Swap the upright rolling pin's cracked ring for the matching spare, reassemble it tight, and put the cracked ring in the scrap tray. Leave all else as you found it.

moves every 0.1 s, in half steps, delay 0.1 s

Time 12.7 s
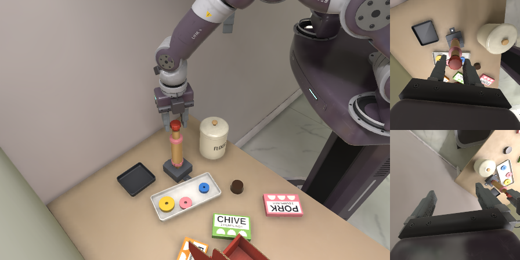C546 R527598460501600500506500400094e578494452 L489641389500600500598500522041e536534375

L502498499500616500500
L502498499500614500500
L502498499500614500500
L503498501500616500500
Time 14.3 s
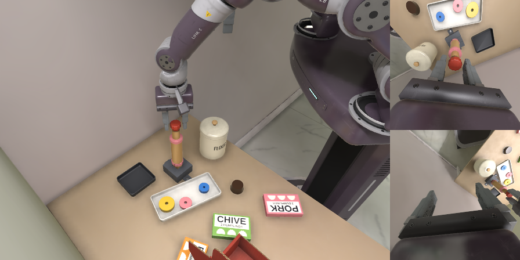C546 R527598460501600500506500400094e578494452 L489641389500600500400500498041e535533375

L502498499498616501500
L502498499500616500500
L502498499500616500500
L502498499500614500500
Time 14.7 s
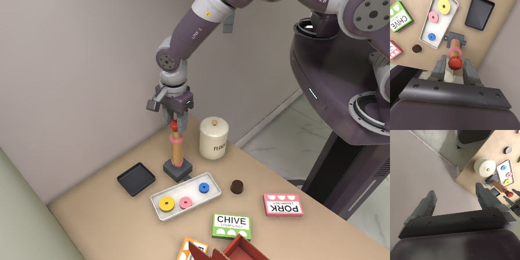C546 R527598460501600500506500400094e578494452 L489641390500600500424500565041e535533375

L502498499500612500500
L502498499500592500500
L502498499500568500481
L502498499500534500500
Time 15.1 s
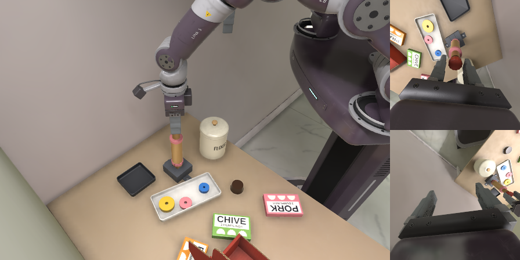C546 R527598460501600500506500400094e578494452 L489641389500600500497500600041e535533375

L502500499501504502500
L502500499501474502500
L502500499500450500500
L502500499500420500492
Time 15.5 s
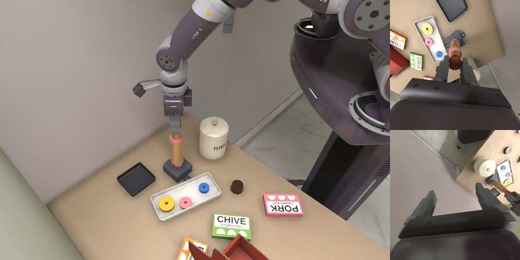C546 R527598460501600500506500400094e578494452 L489641389500600500494500600029e535533375

L502500499501398502500
L502498499501386502500
L502498499501384502500
L502500499501384502500
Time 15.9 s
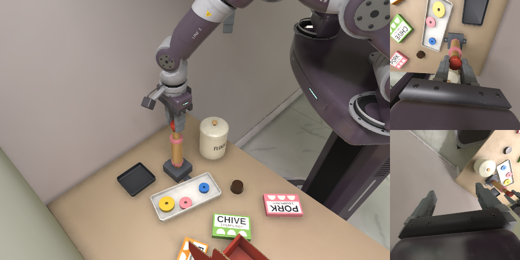C546 R527598460501600500506500400094e578494452 L489641389500600500437500577029e535533375

L502500499501384502500
L502500499500384500500
L500500500500384500500
L502500499500384500500
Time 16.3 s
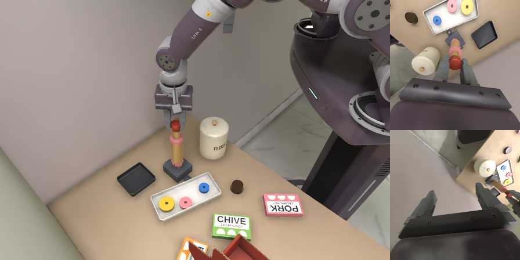C546 R527598460501600500506500400094e578494452 L489641390500600500400500494029e535533375

L502498499499386503500
L501498497499384503500
L501498497500384500500
L501500497498386501500
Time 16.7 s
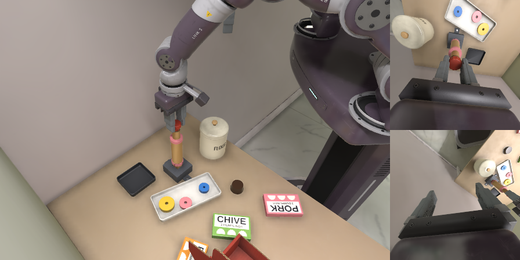C546 R527598460501600500506500400094e578494452 L489641390500600501429501429029e535533375

L502500499498386501500
L502498499498384501500
L501498497498384501500
L502498496498386501500
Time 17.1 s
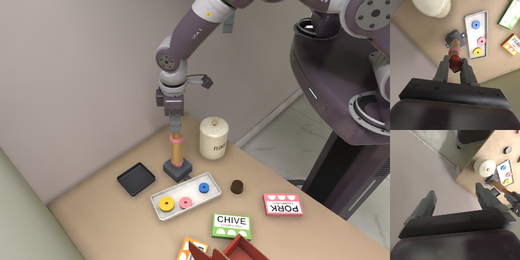C546 R527598460501600500506500400094e578494452 L489641390500600501516501401029e535533375

L502498496498386501500
L503498498498384501500
L502498499499384498500
L502498499499384498500
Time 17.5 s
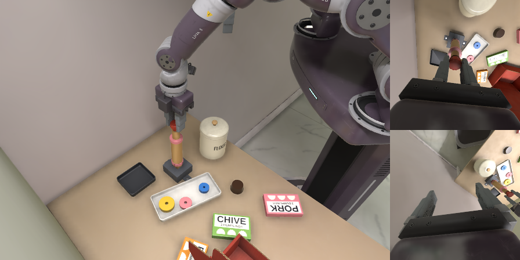C546 R527598460501600500506500400094e578494452 L489641390500600501583501445029e536533375

L503498498500384500500
L503498498500386500500
L503498498500384500500
L502498499500384500500
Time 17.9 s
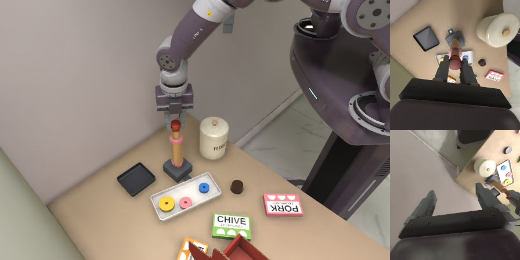C546 R527598460501600500506500400094e578494452 L489641390499600500599501514029e536533375

L502498499500388500500
L502498499500408500500
L502498499500434500500
L502500499500464500500
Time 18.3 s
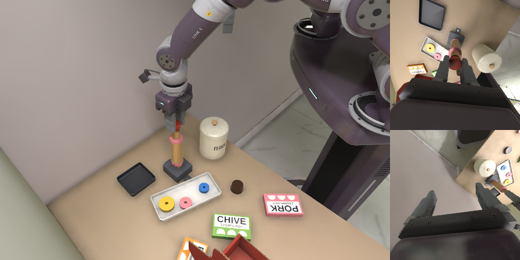C546 R527598460501600500506500400094e578494452 L489641390500600500556500583029e536533375

L502500499500486500500
hold
hold
L503500498500504500512
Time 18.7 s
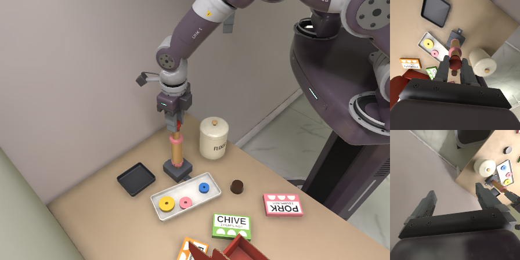C546 R527598460501600500506500400094e578494452 L489641390500600500547500588029e536533375

L503500498500510500500
L502498499500528500500
L500496500500550500500
L502498499500578500500
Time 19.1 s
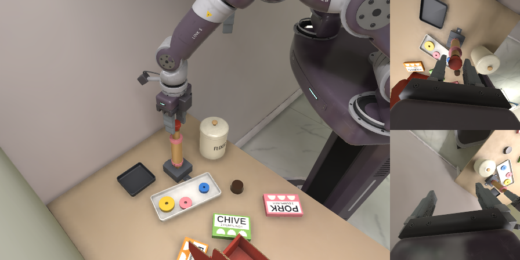C546 R527598460501600500506500400094e578494452 L489641389500600500559500581041e536533375

L502498499500602500500
Re498502501 L502498499500612500500e493496500
L502498499500616500500
L502500499500614500500
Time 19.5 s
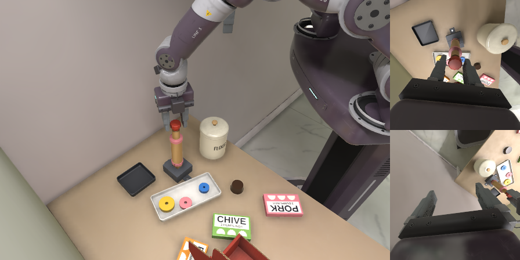C546 R527598460501600500506500400094e578494452 L489641389500600500595500531041e535533375

L502500499500614500500
L502498499500616500500
L503498498500616500500
L502498499500616500500
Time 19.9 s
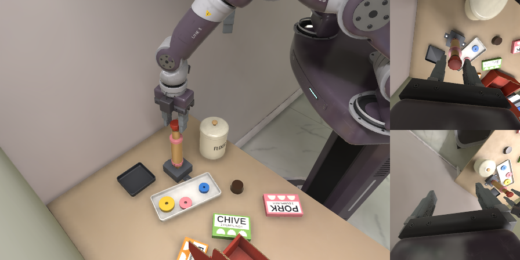C546 R527598460501600500506500400094e578494452 L489641389500600500581500442041e535533375

L502498499500614500500
L502498499500616500500
L502498499500616500500
L502498499498616501500
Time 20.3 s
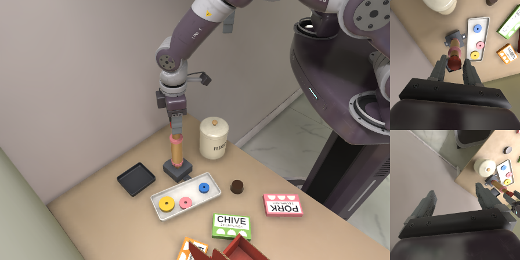C546 R527598460501600500506500400094e578494452 L489641389500600501512501401041e535533375

L502498499498614501500
L503498501499614498500
L503498501499616498500
L502498499500616500500
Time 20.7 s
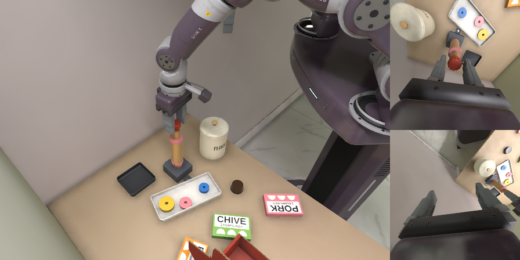C546 R527598460501600500506500400094e578494452 L489641389500600500443500418041e535533375

L502498499500616500500
L502498499500614500500
L502498499500614500500
L503498498500616500500
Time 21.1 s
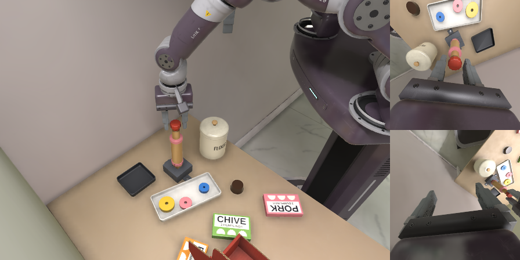C546 R527598460501600500506500400094e578494452 L489641390500600500401500487041e535533375

L503498498500616500500
L502500499501616502500
L502498499501616502500
L502498499500614500500
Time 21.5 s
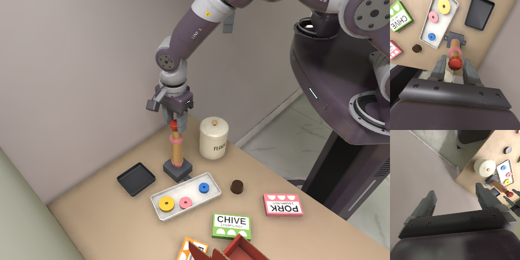C546 R527598460501600500506500400094e578494452 L489641389500600500431500573041e535533375

L502498499498612501500
L502498499500592500500
L502498499500568500481
L502498499501534502500
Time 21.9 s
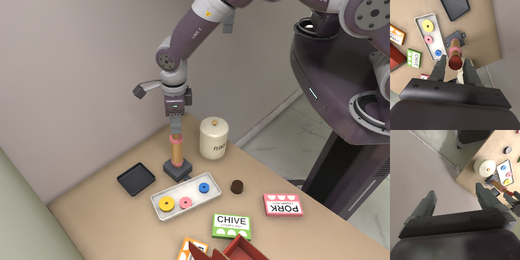C546 R527598460501600500506500400094e578494452 L489641389500600500491500600041e535533375

L502498499501504502500
L502498499500474500500
L500498500500450500500
L502498499500420500492
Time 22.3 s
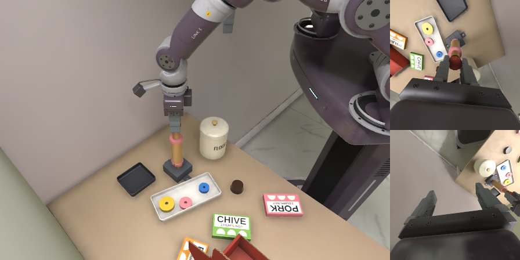C546 R527598460501600500506500400094e578494452 L489641389500600500499500600029e535533375

L502498499501398502500
L502498499501388502500
L502498499501384502500
L500498500501384502500
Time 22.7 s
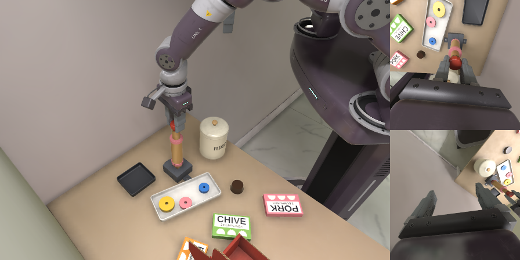C546 R527598460501600500506500400094e578494452 L489641389500600500429500570029e535533375

L500498500501384502500
L500498500501384502500
L502498499501384502500
L502498499501384502500
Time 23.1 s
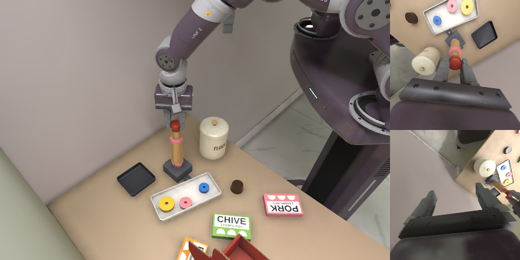C546 R527598460501600500506500400094e578494452 L489641389501600500400501494029e535533375

L502498499499386503500
L500498500498384501500
L499498498498384501500
L501498497498384501500
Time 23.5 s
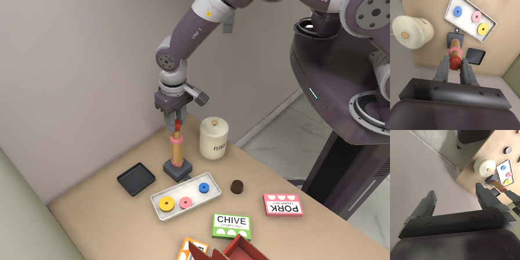C546 R527598460501600500506500400094e578494452 L489641390500600500429501430029e535533375

L502498496499384503500
L502498496498384501500
L501498497498386501500
L502498499498384501500
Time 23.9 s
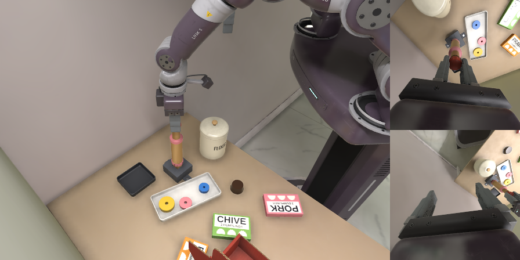C546 R527598460501600500506500400094e578494452 L489641390500600501505501400029e535533375

L503498498498384501500
L503498498498386501500
L502498496499384498500
L501498497499384498500
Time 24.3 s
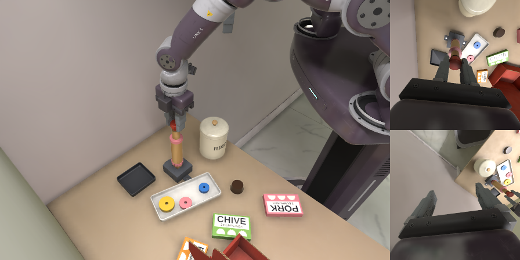C546 R527598460501600500506500400094e578494452 L489641390499600501583501444029e536533375

L503498498499384498500
L503498498500384500500
L503498498500384500500
L502498499500386500500
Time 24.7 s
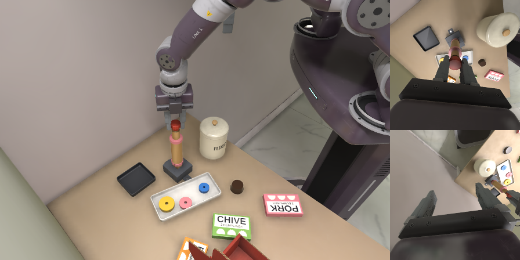C546 R527598460501600500506500400094e578494452 L489641389499600500597500525029e536533375

L502498499500388500500
L502498499500406500500
L502498499500432500500
L502498499500464500500
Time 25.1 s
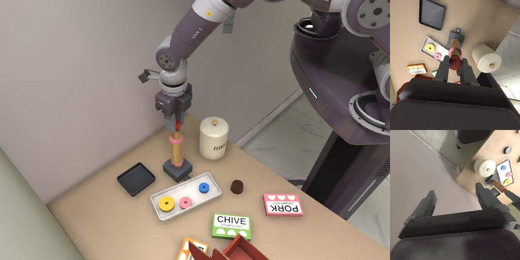C546 R527598460501600500506500400094e578494452 L489641389500600500556500583029e536533375

hold
L502498499500498500500
hold
hold
L503498498500504500512
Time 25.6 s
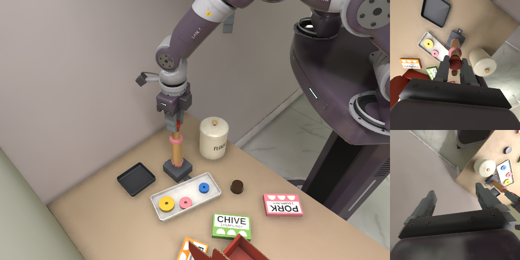C546 R527598460501600500506500400094e578494452 L489641389500600500547500588029e536533375

L503498498500510500500
L502498499500528500500
L503498501500550500500
L503498501500578500500
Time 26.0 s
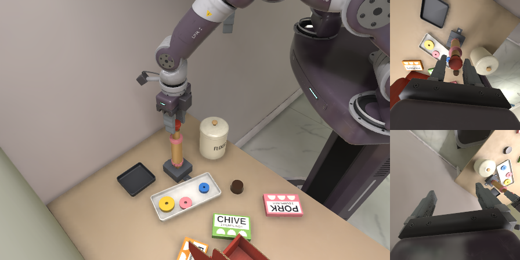C546 R527598460501600500506500400094e578494452 L489641389500600500555500583041e536533375

L502498499500602500500
L502498499500612500500
L502498499500614500500
Re498502501 L502498499500616500500e493496500
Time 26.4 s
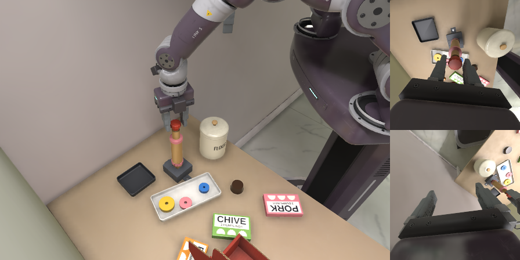C546 R527598460501600500506500400094e578494452 L489641389500600500595500531041e536533375

L502498499500616500500
L502500499500616500500
L502500499500616500500
L502498499500614500500
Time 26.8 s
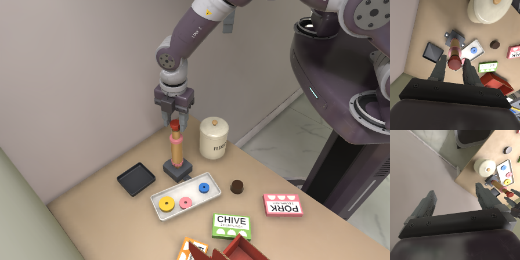C546 R527598460501600500506500400094e578494452 L489641389500600500587500451041e535533375

L502498499500614500500
L502498499500616500500
L502498499500616500500
L502498499500614500500
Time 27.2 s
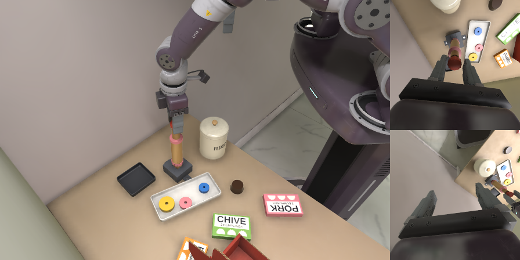C546 R527598460501600500506500400094e578494452 L489641389500600500522500402041e535533375

L502498499500616500500
L502498499498616501500
L502498499498616501500
L503498501500614500500
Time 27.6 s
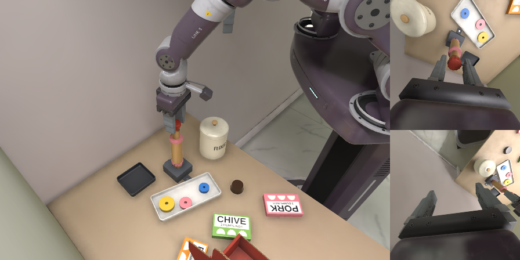C546 R527598460501600500506500400094e578494452 L489641389500600500442500418041e535533375

L502498499500614500500
L502498499500614500500
L502498499498616501500
L502498499498616501500
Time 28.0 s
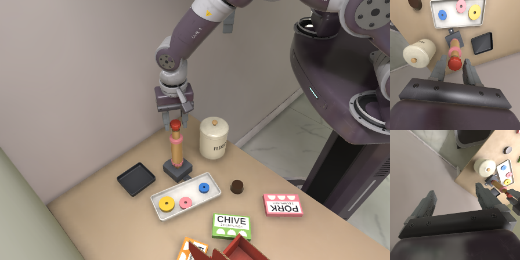C546 R527598460501600500506500400094e578494452 L489641389500600500401500487041e535533375

L502498499500616500500
L502498499500616500500
L502498499500614500500
L502498499500614500500
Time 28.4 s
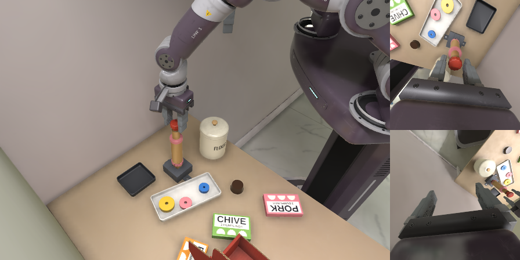C546 R527598460501600500506500400094e578494452 L489641389500600500424500565041e535533375

L502498499500612500500
L502498499500592500500
L502498499500566500482
L502498499501534502500
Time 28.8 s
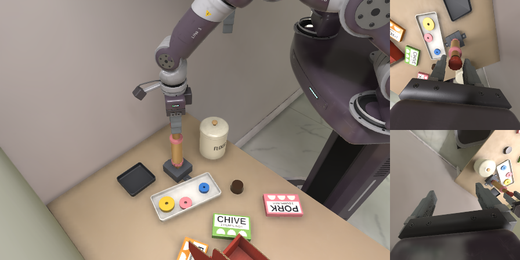C546 R527598460501600500506500400094e578494452 L489641389500600500491500600041e535533375

L503498498501504502500
L502498499500474500500
L502498499500450500500
L503498501500422500492
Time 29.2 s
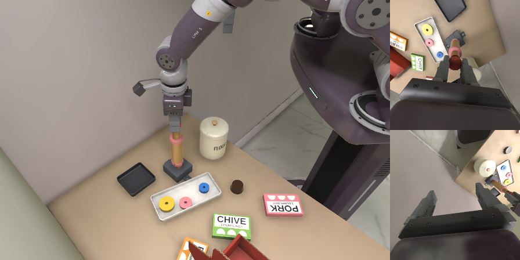C546 R527598460501600500506500400094e578494452 L489641389500600500502500600029e535533375

L502498499501398502500
L502498499501386502500
L502498499501384502500
L502498499500386500500
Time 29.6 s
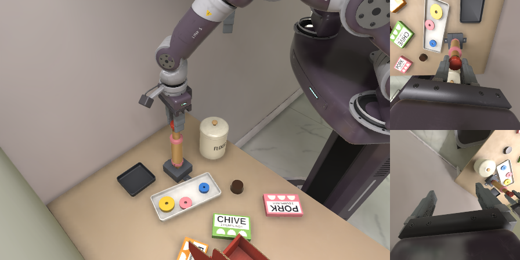C546 R527598460501600500506500400094e578494452 L489641389500600500436500577029e535533375

L500498500500386500500
L502498499500384500500
L502498499499384503500
L502498499499384503500
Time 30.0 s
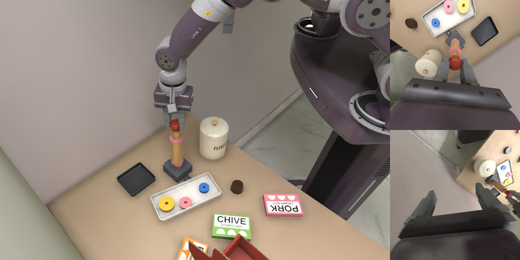C546 R527598460501600500506500400094e578494452 L489641390501600500400501505029e535533375

L502498499498386501500
L501498497500384500500
L501498497500384500500
L501498497498384501500
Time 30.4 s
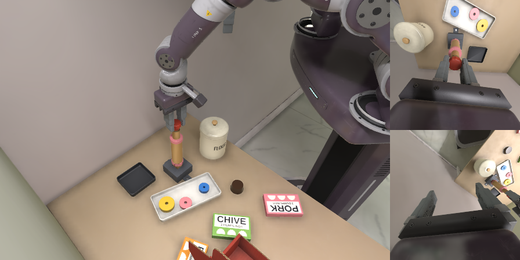C546 R527598460501600500506500400094e578494452 L489640390500600501429501429029e535533375

L502498499498386501500
L502498499498386501500
L501498497498384501500
L502498496498384501500
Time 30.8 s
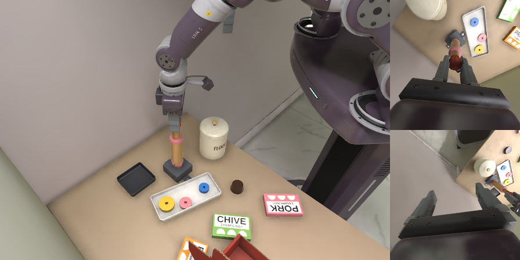C546 R527598460501600500506500400094e578494452 L489640390500600501504501400029e535533375

L502498496498384501500
L503498498500384500500
L503498498499384498500
L502498499500384500500
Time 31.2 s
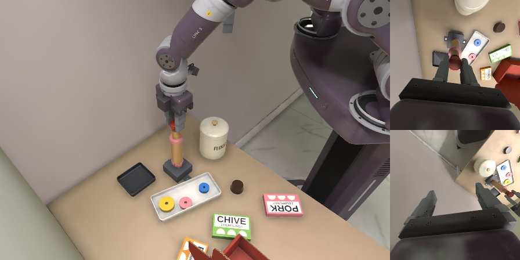C546 R527598460501600500506500400094e578494452 L489640389500600500577500436029e536533375

L502498499500384500500
L502498499500386500500
L502498499500384500500
L502498499500384500500
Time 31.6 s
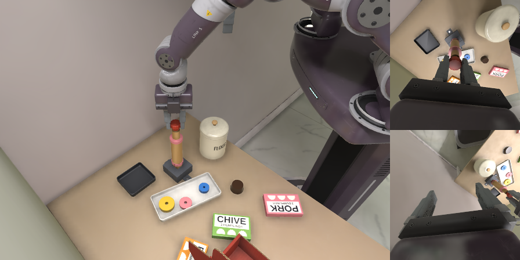C546 R527598460501600500506500400094e578494452 L489640389500600500599500514029e536533375

L502498499500388500500
L502498499500408500500
L502498499499432503500
L502498499499464503500
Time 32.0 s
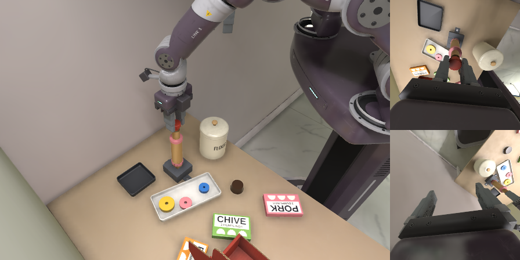C546 R527598460501600500506500400094e578494452 L489640389501600500561499579029e536533375

L504498499500486500500
hold
L502498499
L502498499500502500512
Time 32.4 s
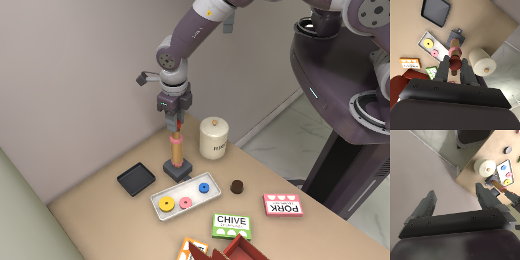C546 R527598460501600500506500400094e578494452 L489640389500600500547500588029e536533375

L502498499500504500500
L502498499500510500500
L502498499500528500500
L502498499500550500500
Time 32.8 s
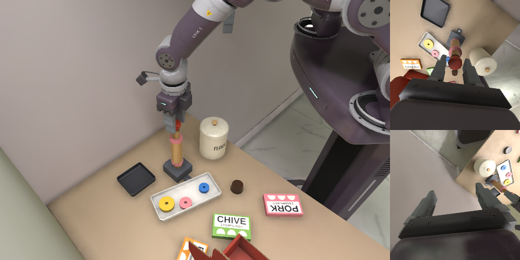C546 R527598460501600500506500400094e578494452 L489640389500600500550500587041e536533375

L502498499500578500500
L502498499500602500500
L502498499500612500500
L502498499500616500500
